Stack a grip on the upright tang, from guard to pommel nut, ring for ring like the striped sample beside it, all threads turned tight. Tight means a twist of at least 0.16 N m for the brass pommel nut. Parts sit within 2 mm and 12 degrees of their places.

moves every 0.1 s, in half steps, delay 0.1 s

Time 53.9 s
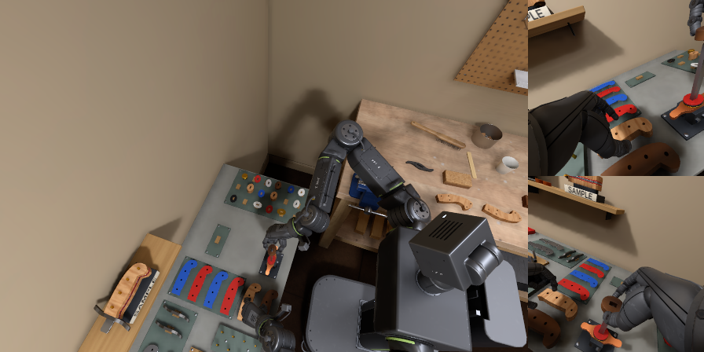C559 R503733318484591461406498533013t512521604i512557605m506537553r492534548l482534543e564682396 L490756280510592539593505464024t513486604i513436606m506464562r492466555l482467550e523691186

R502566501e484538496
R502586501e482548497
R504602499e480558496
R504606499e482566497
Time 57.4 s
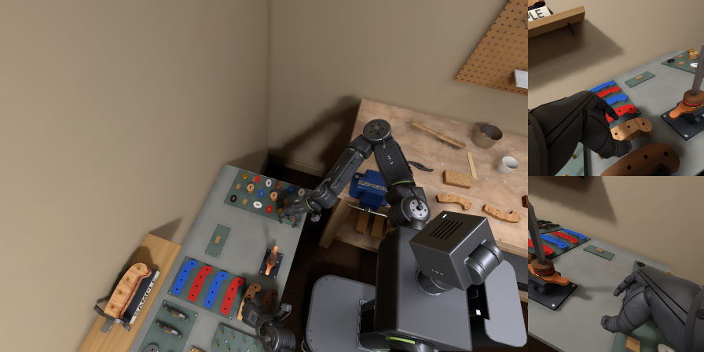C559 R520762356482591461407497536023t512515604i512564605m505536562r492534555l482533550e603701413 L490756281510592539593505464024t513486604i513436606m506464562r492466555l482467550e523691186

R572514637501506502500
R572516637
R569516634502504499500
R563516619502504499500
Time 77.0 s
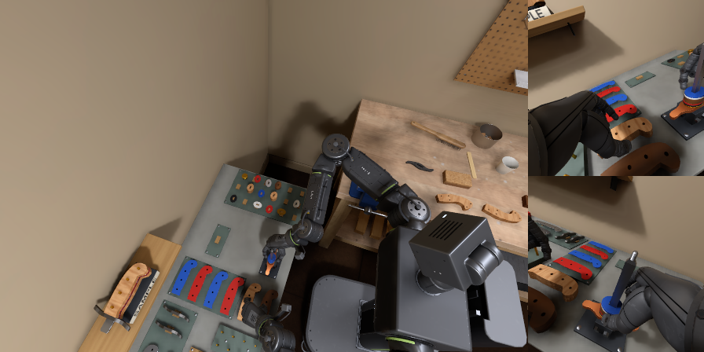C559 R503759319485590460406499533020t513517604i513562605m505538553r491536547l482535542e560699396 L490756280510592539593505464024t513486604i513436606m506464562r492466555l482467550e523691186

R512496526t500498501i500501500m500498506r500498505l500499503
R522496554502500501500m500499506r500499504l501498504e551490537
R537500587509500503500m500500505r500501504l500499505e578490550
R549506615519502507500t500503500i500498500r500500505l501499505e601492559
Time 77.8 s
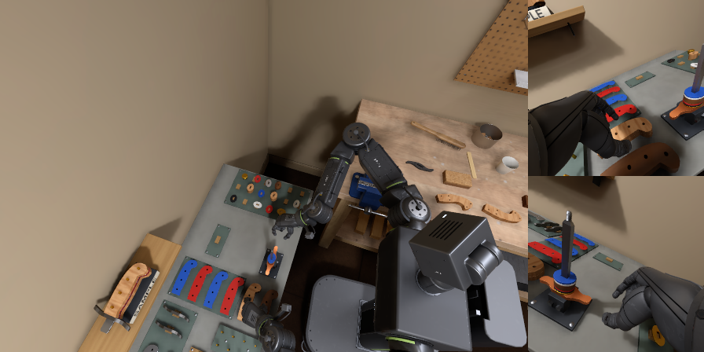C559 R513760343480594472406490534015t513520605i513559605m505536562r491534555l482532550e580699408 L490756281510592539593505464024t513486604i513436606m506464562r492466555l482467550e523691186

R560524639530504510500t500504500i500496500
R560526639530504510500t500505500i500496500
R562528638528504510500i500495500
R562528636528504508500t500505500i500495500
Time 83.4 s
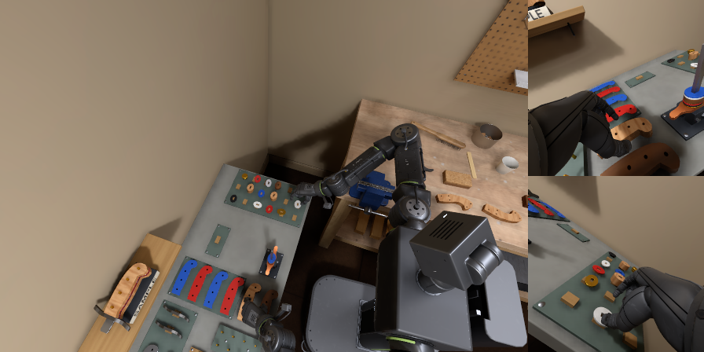C559 R531769381474596488408479532021t512516605i513563606m505536563r492534555l482533550e626704411 L490756281510592539593505464024t513486604i513436606m506464562r492466555l482467550e523691186

R516492499467490489500
R514494498468492491500
R514496498471492492500
R514498498472492492500
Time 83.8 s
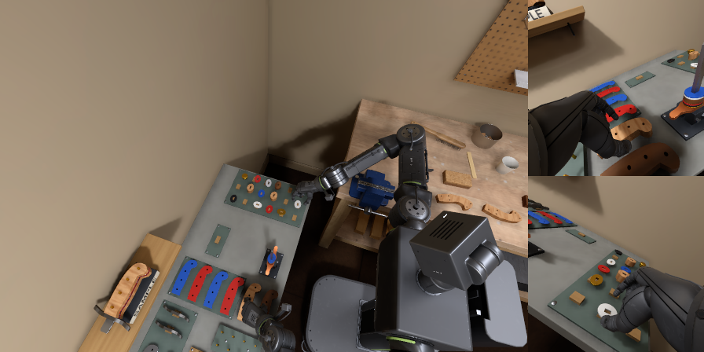C559 R533768380481594470405491530022t512515605i513564606m505536563r492534555l482533550e630704410 L490756281510592539593505464024t513486604i513436606m506464562r492466555l482467550e523691186

hold
hold
hold
R501498498
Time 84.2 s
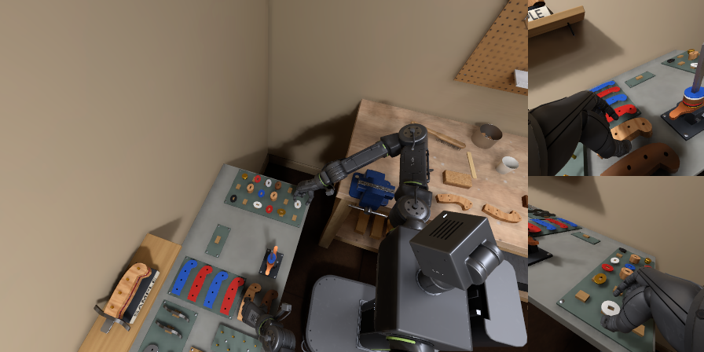C559 R535768380485591461404496528022t512515605i513564606m505536563r492534555l482533550e632703409 L490756281510592539593505464024t513486604i513436606m506464562r492466555l482467550e523691186

hold
hold
R494510500500496500500
R487522504498494501500
R483534505498492501500
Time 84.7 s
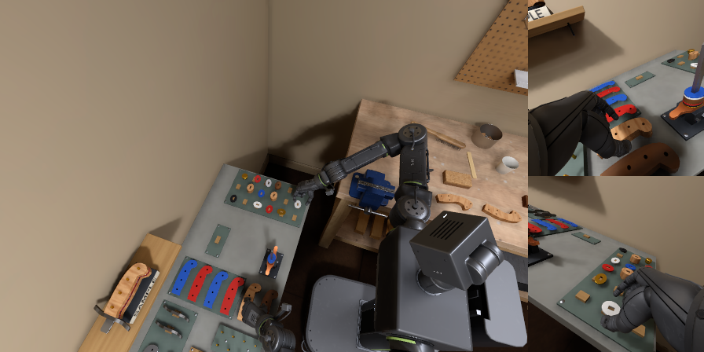C559 R534768380486591460404496527022t512515605i513564606m505536563r492534555l482533550e631703410 L490756281510592539593505464024t513486604i513436606m506464562r492466555l482467550e523691186

R485538507500492500500
R493534504
R498524501t500504500i500496500
R501514498t500506500i500494500
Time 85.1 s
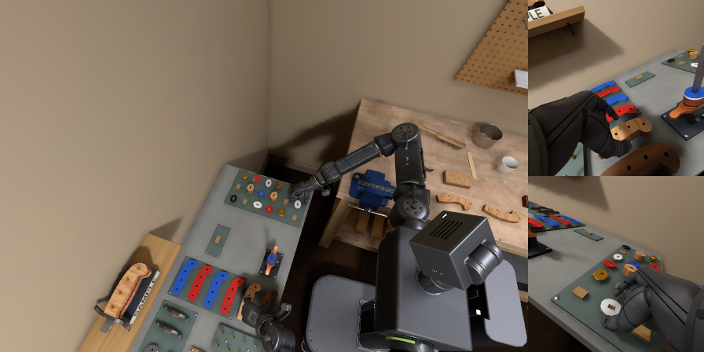C559 R532774381487591459403497523022t512515605i513564606m505536563r492534555l482533550e626704411 L489756281510592539593505464024t513486604i513436606m506464562r492466555l482467550e523691186

Rt500506500i500494500
Rt500505500i500494500
Rt500501500i500498500
Rt501506498i501493498m500500499l500500499
Rt501512497i502488496m500500497r500500498l501500498
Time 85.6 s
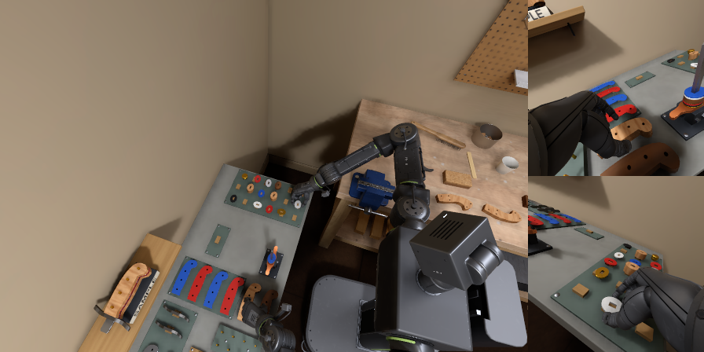C559 R532775381487591460403497523015t513520605i513558606m505536563r492534555l482533550e625704411 L490756281510592539593505464024t513486604i513436606m506464562r492466555l482467550e523691186

Rt501516496i502484495
Ri502486496m500500497r500500497l501500498
R501498498m500500497l501500498
Rr500500498
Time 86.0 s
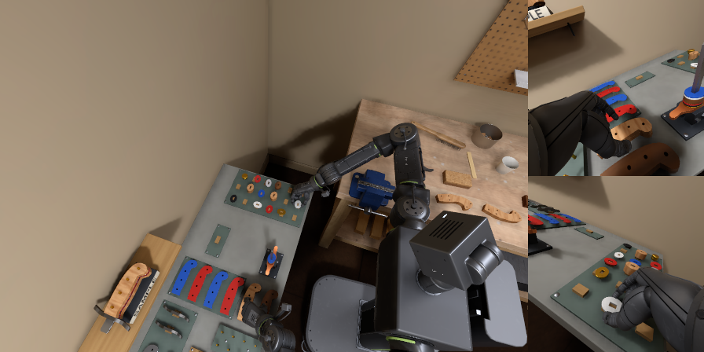C559 R532775381487591460403497523013t513521604i513557605m505537560r492533553l483533548e625704411 L490756281510592539593505464024t513486604i513436606m506464562r492466555l482467550e523691186

Rm500500497r500500498l500500498
R501494496
R495476485m500500497r500500498l500500498
R487454470
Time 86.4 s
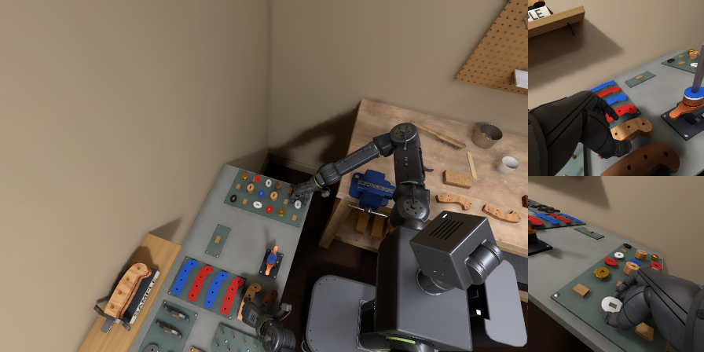C559 R532775380487591460403497523013t512521604i513557605m505537556r492533551l482533546e625704411 L490756281510592539593505464024t513486604i513436606m506464562r492466555l482467550e523691186

R475428445500502500500t502515496m500500498r500500498l500501498
R464410423500504500500
R457400404500506500500
R452398395500508500500m500501499r500501499l500501499
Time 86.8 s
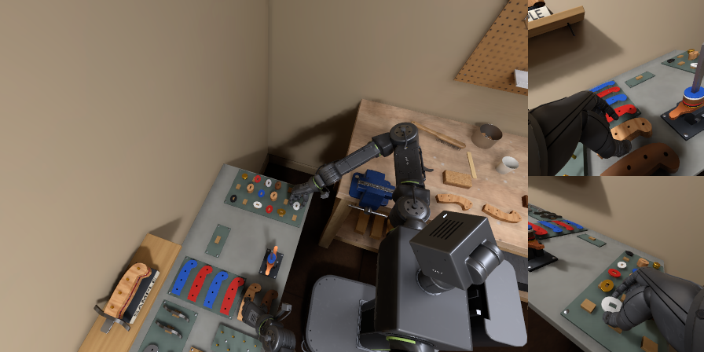C559 R529767374487591460403497523013t513521604i513557605m505537554r492533549l482534544e624703412 L490756281510592539593505464024t513486604i513436606m506464562r492466555l482467550e523691186

R450400390
R450402388498506501500e385478507 Le500502500
R449404386498506501500
R448408384500506500500r499501499
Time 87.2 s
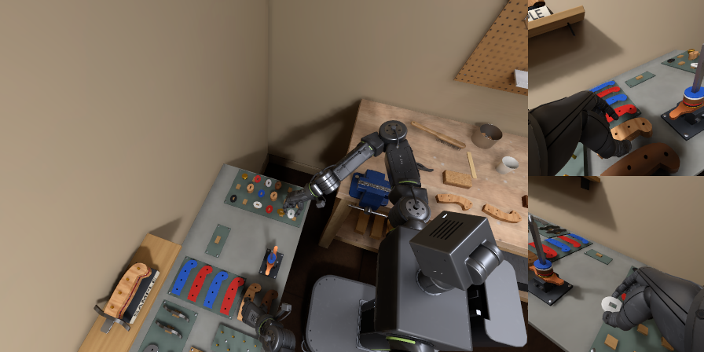C559 R521752358486591460404497527014t513521604i513557605m505538553r492534548l482535543e611702413 L490756281510592539593505464024t513486604i513436606m506464562r492466555l482467550e523691186

R447414380500506500500
R446418376500506500500
R446426374500506500500e342448447
R446436374498506501500e348450433
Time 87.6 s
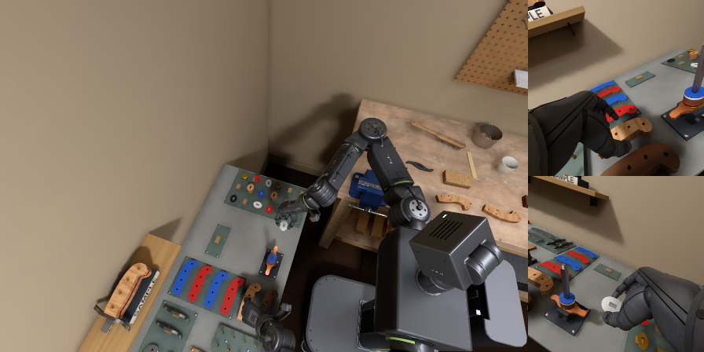C559 R513738340485591461405498530014t513521604i513557605m505538553r491535547l482535543e589696411 L490756281510592539593505464024t513486604i513436606m506464562r492466555l482467550e523691186

R452458387498506501500e368460429
R459482406
R475496439
R488500466
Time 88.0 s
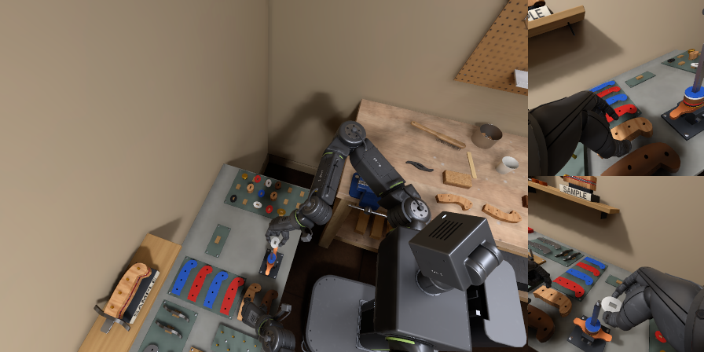C559 R505731323485591461406498533014t513521604i513557605m505538553r491535547l482535543e567690401 L489756280510592539593505464024t513486604i513436606m506464562r492466555l482467550e523691186

hold
hold
hold
hold
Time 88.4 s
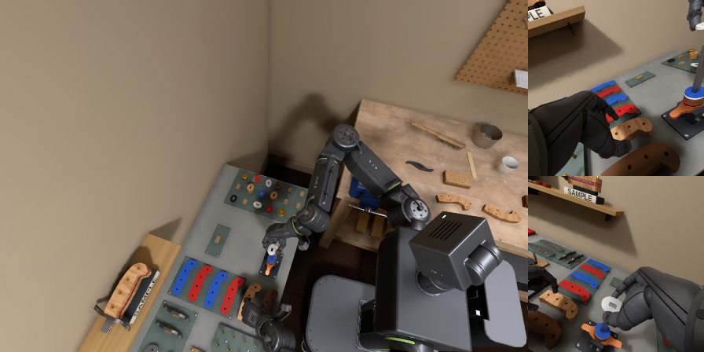C559 R503731318484590460406498534014t513521604i513557605m505538553r491535547l482535543e563689397 L490756280510592539593505464024t513486604i513436606m506464562r492466555l482467550e523691186

hold
R502500501
R503500503
R504502505
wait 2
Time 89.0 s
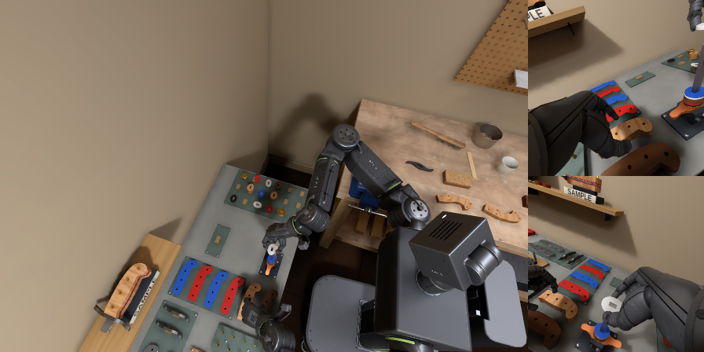C559 R503731319484590460406498533014t513521604i513557605m505538553r491535547l482535543e563690398 L490756280510592539593505464024t513486604i513436606m506464562r492466555l482467550e523691186

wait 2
R504500499501500498500
R504502499t503515496i501486496r500501499l500501500
R504508499
R502514499
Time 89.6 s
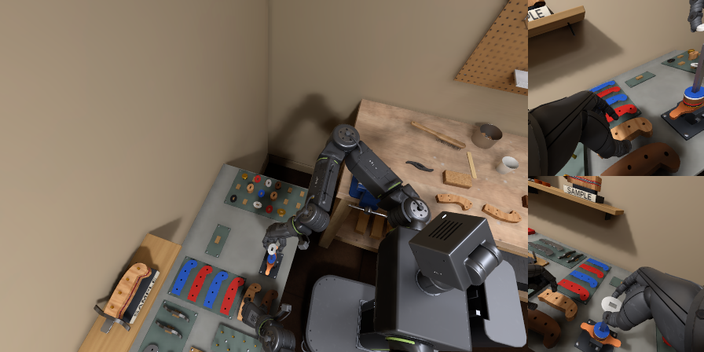C559 R503731319485591461406499533014t513521604i513557605m505538553r491535547l482535543e563690398 L490756280510592539593505464024t513486604i513436606m506464562r492466555l482467550e523691186

R502520499
R502526499
R502538499
R502552499
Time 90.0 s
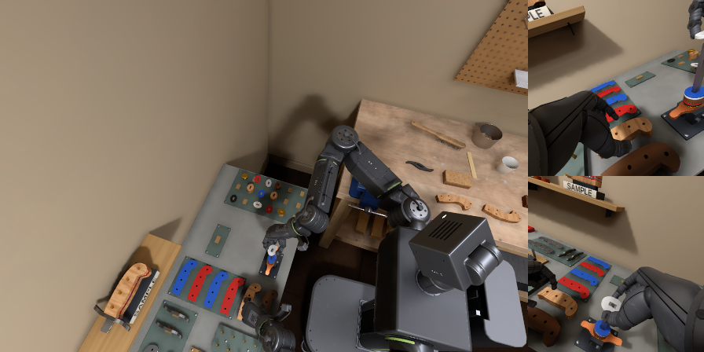C559 R503734319485591461406499533013t515521604i512557605m505538553r491536547l481536543e563691398 L490756280510592539593505464024t513486604i513436606m506464562r492466555l482467550e523691186

R502576501t499515496e494540500
R502596501e490552495
R504600501e491552497
R504590499t501511497i502489497
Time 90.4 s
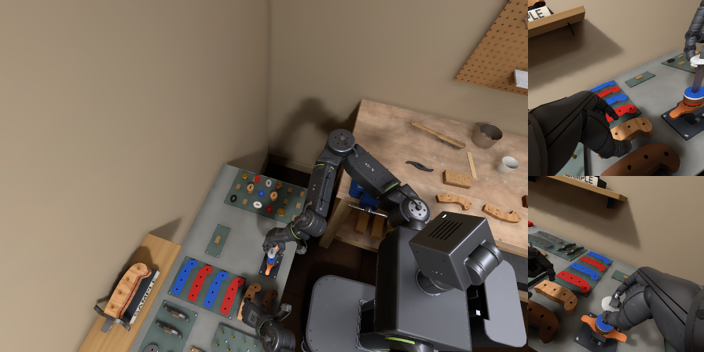C559 R503744319485591461406499533013t514521604i512557605m505538553r491536547l481536543e562697397 L490756280510592539593505464024t513486604i513436606m506464562r492466555l482467550e523691186

R504566501t501504499i501496499
R502544499t501499500i500501500
R502524499i500501500
Rt500498500i500502500
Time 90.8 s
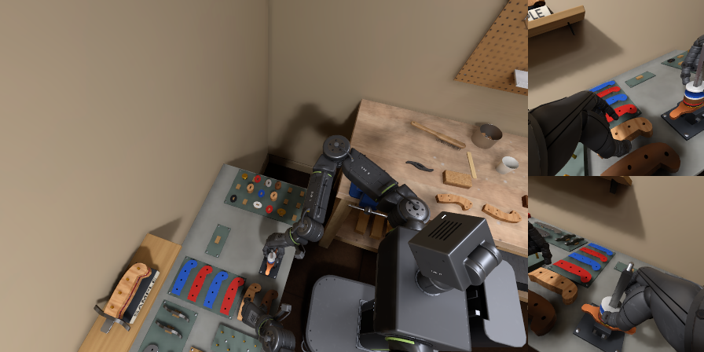C559 R503756319485591461406499533015t514520604i513558605m505538553r491536547l481536543e561703397 L489756280510592539593505464024t513486604i513436606m506464562r492466555l482467550e523691186

Rt500498500i500502500
Rt500495500i500505500m500500501r500499501l500499501
Rt499496500i500504500m500499505r500498503l501498504
Rm500500505r500499505l500499503
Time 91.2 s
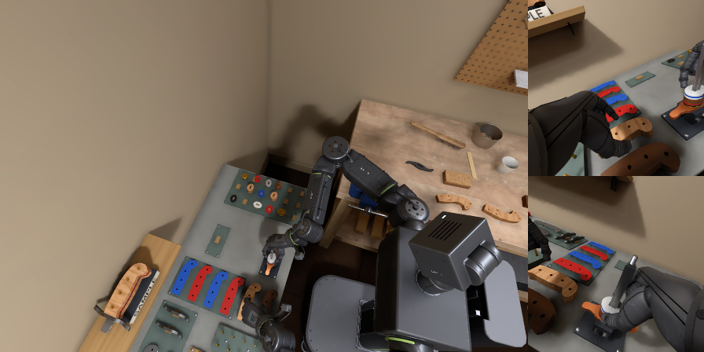C559 R503758319485591461406499533019t514517604i512561605m505538553r491536547l481535543e561704397 L490756280510592539593505464024t513486604i513436606m506464562r492466555l482467550e523691186

Rm500500505l501499504
Rm500500505r500500502l500500503
Rr500500502l500500501
R504498499l500500501
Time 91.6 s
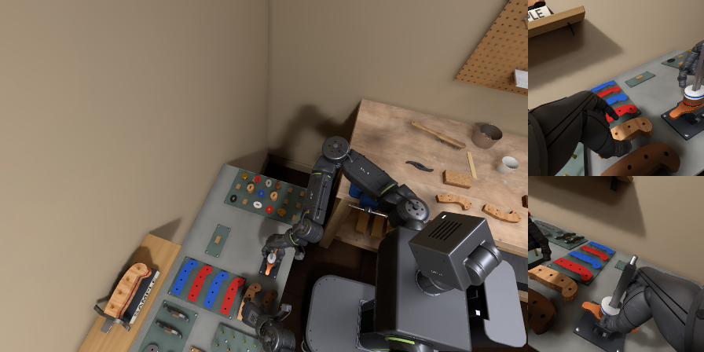C559 R503758319485591461406499533023t513515604i512564605m505537559r491534552l482534547e561704397 L490756280510592539593505464024t513486604i513436606m506464562r492466555l482467550e523691186

Rm500500501r500500502l500500501
hold
R502498499r500500502
Rl501500501
hold
Rr500500501
R504498513l500499500
R509496537
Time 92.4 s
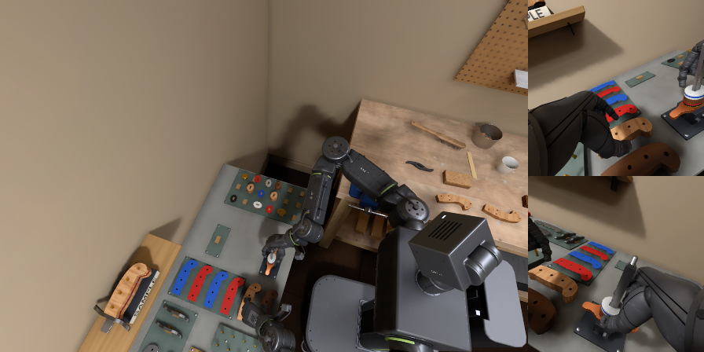C559 R503758318485591461406499533023t513515604i512564605m505537562r491534555l482534550e561704397 L490756280510592539593505464024t513486604i513436606m506464562r492466555l482467550e523691186

R514494573l500499500
R518498607e597484561
R519502632501500502500
R520506644
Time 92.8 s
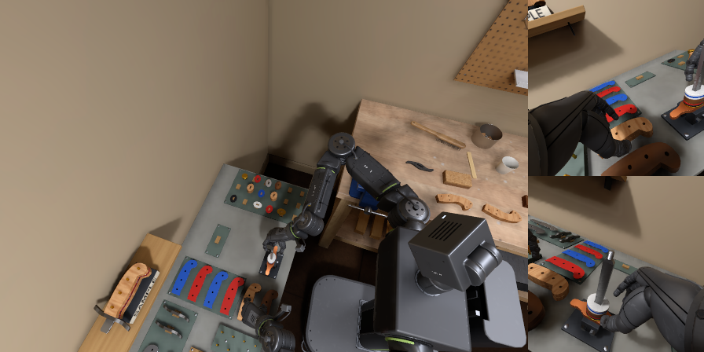C559 R504757327485591461406499533023t513515604i512564605m505537562r491534555l482533550e568704402 L489756280510592539593505464024t513486604i513436606m506464562r492466555l482467550e523691186

R520508649
R518512649
R514512650501502502500
R514514650
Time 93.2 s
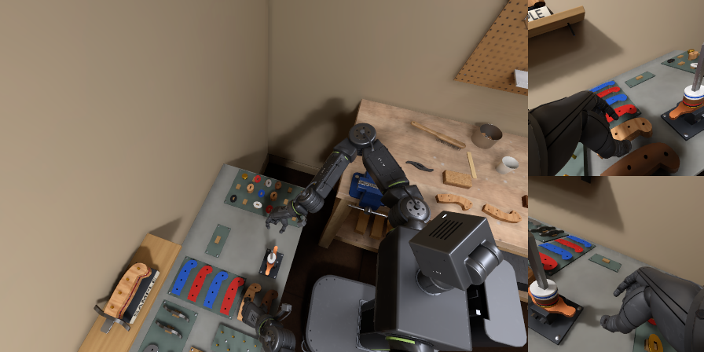C559 R507758349485591461406498533023t513515604i512564605m505537562r491534555l482533550e588702411 L490756281510592539593505464024t513486604i513436606m506464562r492466555l482467550e523691186

R514516650
R514518650
R514516638501502504500
R512516617e542498502
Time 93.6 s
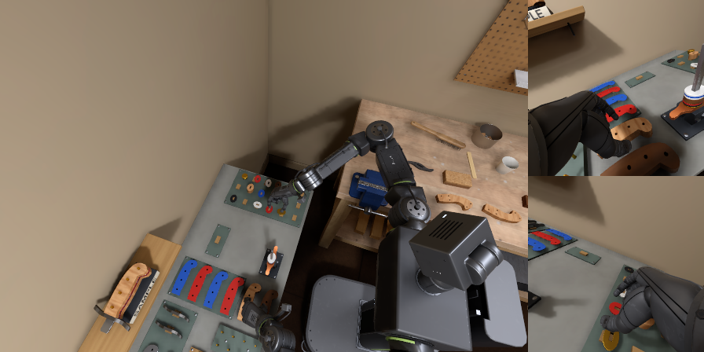C559 R508761372484591461406498534023t513515604i512564605m505537562r491534555l482533550e603702413 L490756281510592539593505464024t513486604i513436606m506464562r492466555l482467550e523691186

R509512585e526496503
R505508551e509494502
R503502524
hold
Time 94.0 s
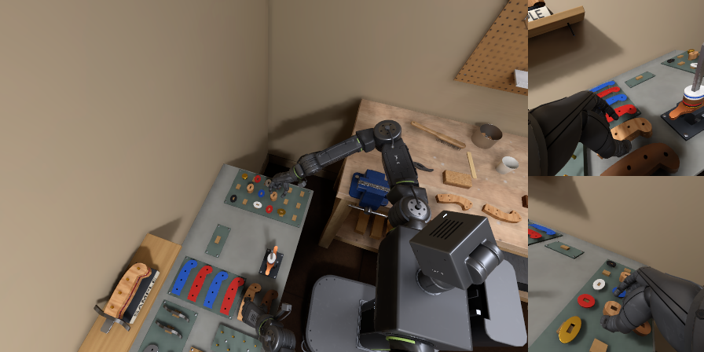C559 R509763388482590461406497534023t513515604i512564605m505537562r491534555l482533550e609702413 L490756281510592539593505464024t513486604i513436606m506464562r492466555l482467550e523691186

hold
hold
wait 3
R501498496
hold
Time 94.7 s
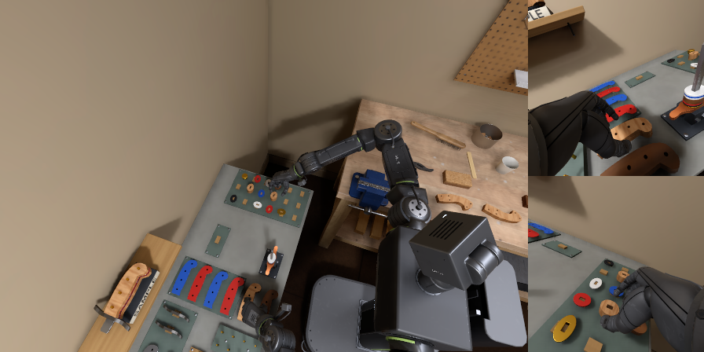C559 R509764389482591461406496534023t513515604i512564605m505537562r491534555l482533550e609702413 L490756281510592539593505464024t513486604i513436606m506464562r492466555l482467550e523691186

hold
hold
hold
R494514500
R485528500
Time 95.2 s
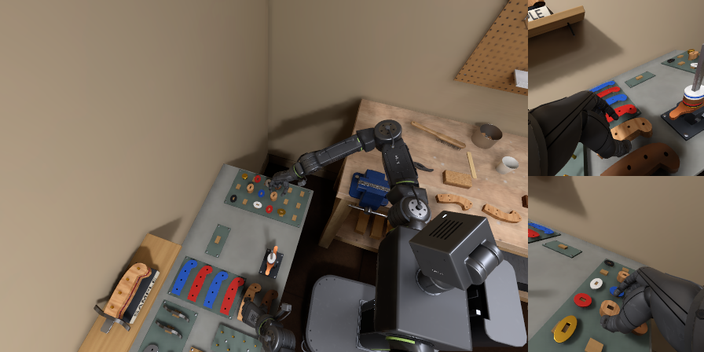C559 R509763389482591461406496534023t513515604i512564605m505537562r491534555l482533550e609702413 L490756281510592539593505464024t513486604i513436606m506464562r492466555l482467550e523691186

R484542503
R486546502
R492538502
R498528501t499503500i500497500
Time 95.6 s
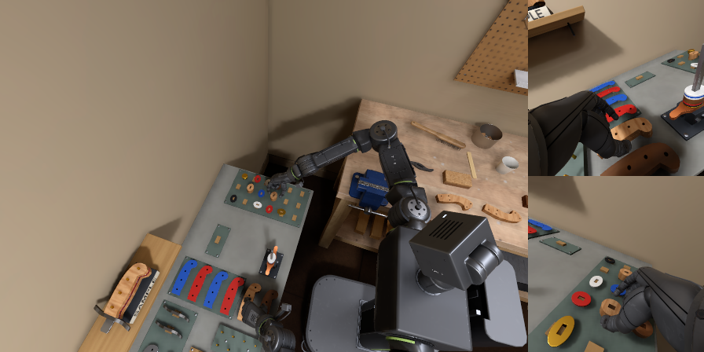C559 R507769389483591461406497534023t513515604i512564605m505537562r491534555l482533550e605703413 L489756281510592539593505464024t513486604i513436606m506464562r492466555l482467550e523691186

R499514498t499505500i500495500
Rt500505500
Rt500504500i500495500
Rt500504500i500495500
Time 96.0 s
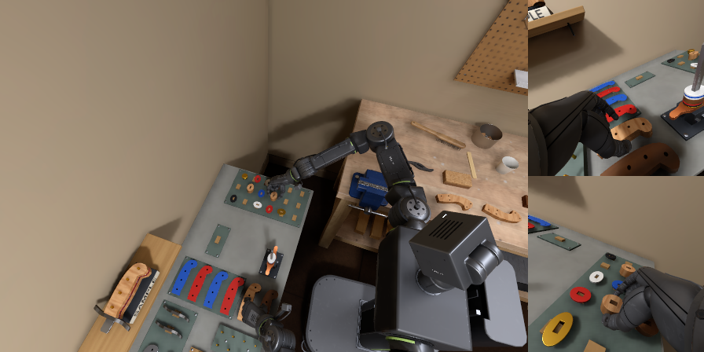C559 R506772389482591461406496534017t512518604i513560605m505537562r491534555l482533550e603704413 L490756281510592539593505464024t513486604i513436606m506464562r492466555l482467550e523691186

Rt500501500i500495500
Rt501504499i501496499
Rt501510497i502490497m500500498r500500498l500501498
Rt501516496i502486496m500500497l501500498
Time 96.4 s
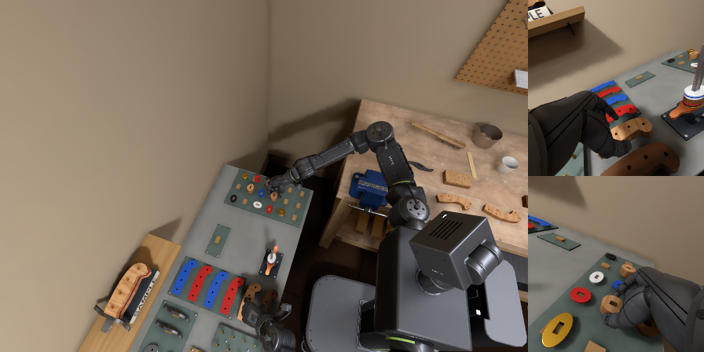C559 R506772389482591461406496534015t513519604i513557605m506537562r491534555l482533550e603704413 L490756281510592539593505464024t513486604i513436606m506464562r492466555l482467550e523691186

Rr500500497
Rm500500497l501501498
R503496495i502486496r500500498l501500498
R502480485m500500497r500500498
R500458471r500500498l500500498
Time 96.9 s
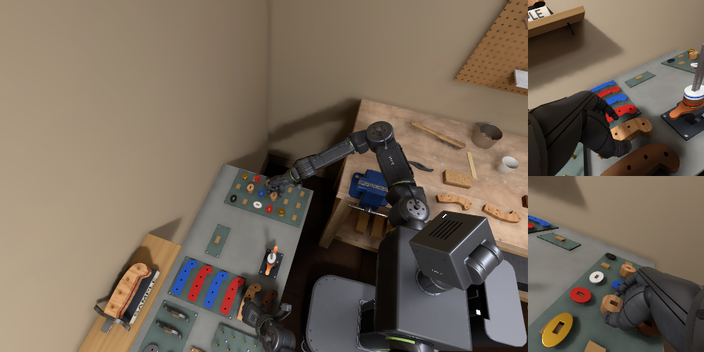C559 R506772389482591461406496534013t513521604i513557605m506537558r492534552l483534547e603704413 L490756281510592539593505464024t513486604i513436606m506464562r492466555l482467550e523691186

R498434446
R498420423m500500498r500500498l500500498
R497412405
R496408397m500500498r500501498l500501498
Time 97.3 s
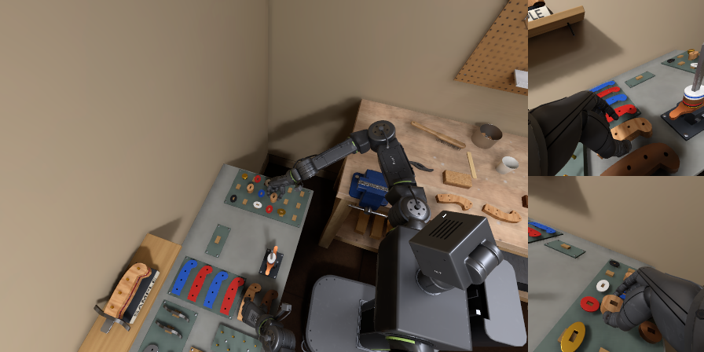C559 R506765383482591461406496535013t512521604i513557605m506537556r492534550l482533545e604702413 L490756281510592539593505464024t513486604i513436606m506464562r492466555l482467550e523691186

R496410390499500498500
R496412389e450470494
R497414384t502514496m500501499r500501499l500501500
R497416384
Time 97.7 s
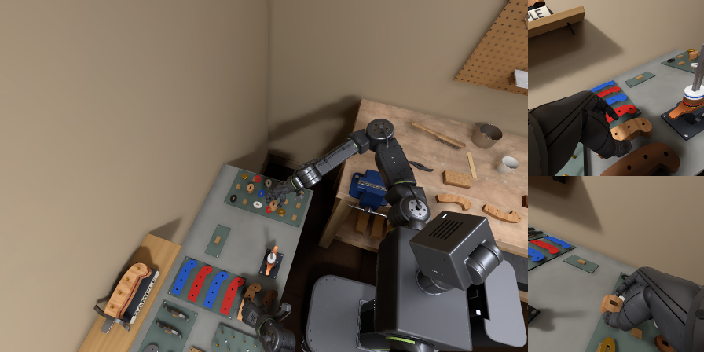C559 R505751367483591462406497535013t512521604i513557605m506537554r492535548l482534543e600700413 L490756281510592539593505464024t513486604i513436606m506464562r492466555l482467550e523691186

R496418382
R495422380500500500500
R495426378e404452466
R496430376
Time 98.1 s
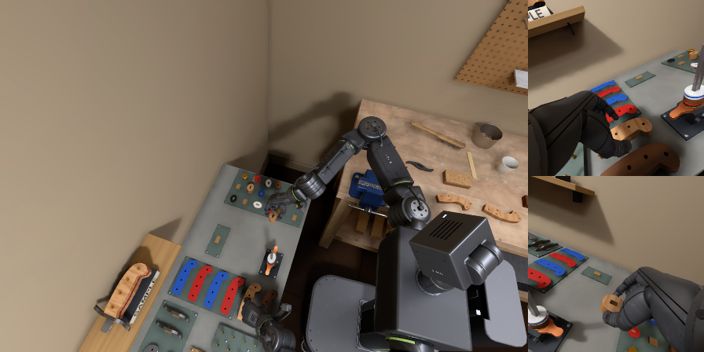C559 R504739349483591462406497535014t513521604i513557605m506538553r492535548l482535543e589694410 L490756281510592539593505464024t513486604i513436606m506464562r492466555l482467550e523691186

R498438373
R498448373
R498470388
R498488409500500500500e421474446
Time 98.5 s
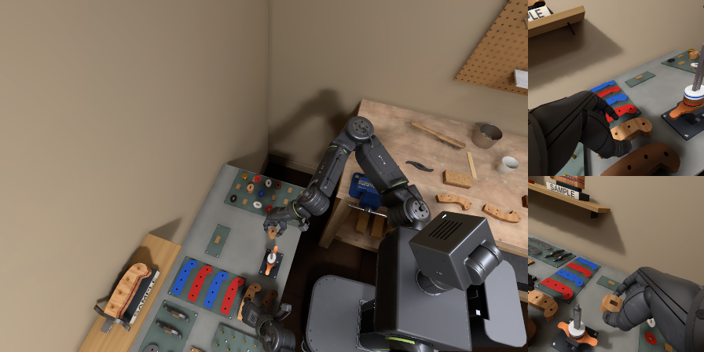C559 R503729330483591462406497535013t513521604i513557605m506538553r492535548l482535543e573687403 L490756281510592539593505464024t513486604i513436606m506464562r492466555l482467550e523691186

R499500442
hold
hold
hold
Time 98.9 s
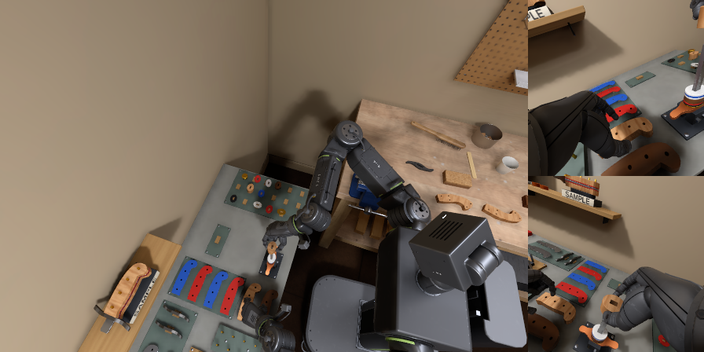C559 R503728319483591462406497535013t513521604i513557605m506538553r492535548l482535543e563683396 L489756280510592539593505464024t513486604i513436606m506464562r492466555l482467550e523691186

hold
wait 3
R502500501
R503500503
hold
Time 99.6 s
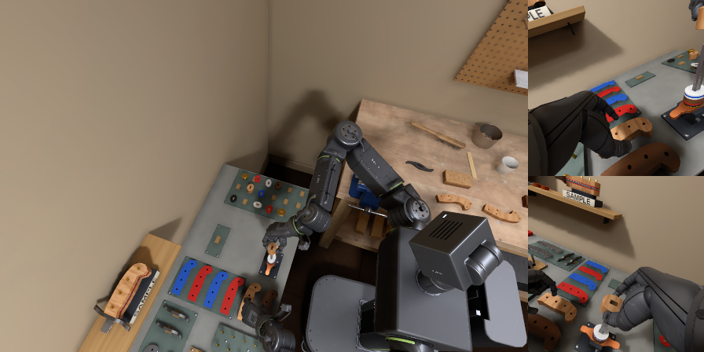C559 R503728318483591462406497535013t513521604i513557605m506538553r492535548l482535543e563683396 L489756280510592539593505464024t513486604i513436606m506464562r492466555l482467550e523691186

hold
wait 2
R504500499
R504504499
R504510499
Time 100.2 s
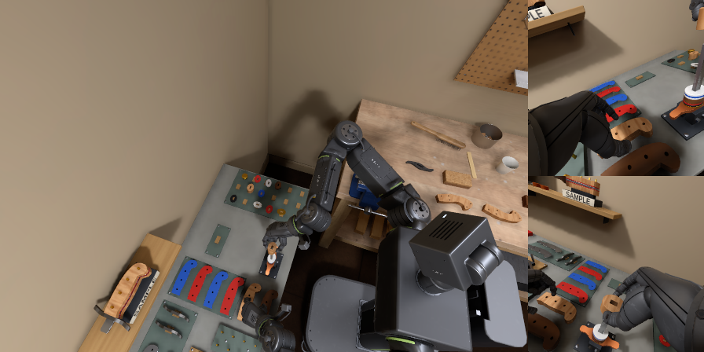C559 R503728319483591462406497535013t513521604i513557605m506538553r492535548l482535543e563684397 L490756280510592539593505464024t513486604i513436606m506464562r492466555l482467550e523691186

R504516501
R502520501
R502526501
R502536499
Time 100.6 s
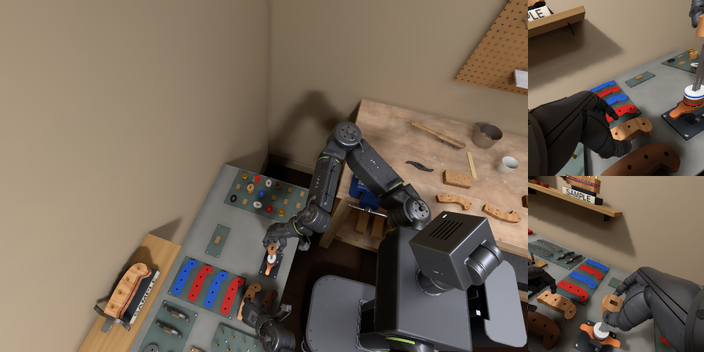C559 R503730319483591462406497535013t513521604i513557605m506538553r492535548l482535543e563685397 L490756280510592539593505464024t513486604i513436606m506464562r492466555l482467550e523691186

R502550499
R502574499
R502594501e487550498
R504596501
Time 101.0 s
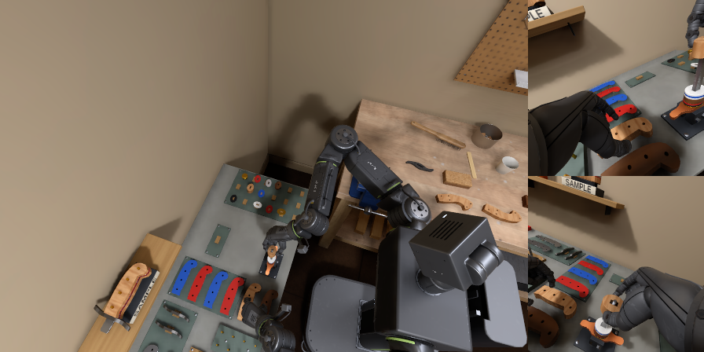C559 R503739319483591462406497535013t513521604i513557605m506538553r492535548l482535543e562689397 L490756280510592539593505464024t513486604i513436606m506464562r492466555l482467550e523691186

R504584501t500510498i501489497r500501499
R504562499t500504499i500496499r500500499
R504542499t500499500i500501500r500499500
R504524499502500499500t500499500r500499501
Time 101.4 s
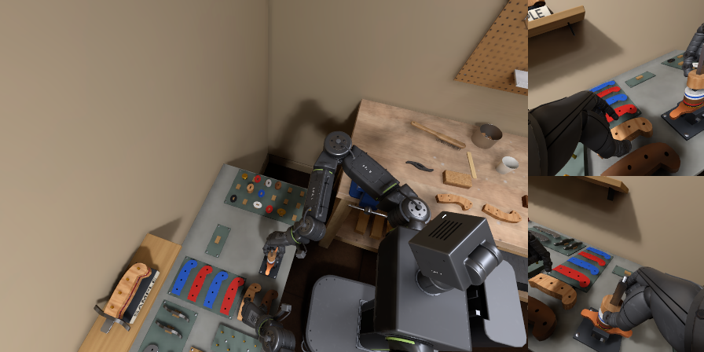C559 R503751319483591462406497535015t513521604i512558605m506538553r492536547l482535543e560696396 L489756280510592539593505464024t513486604i513436606m506464562r492466555l482467550e523691186

Rt500498500i500502500
Rt500498500i500502500
Rt500496500i500504500m500500501r500500501l500499501
Rt500496500i500504500m500499505r500499503
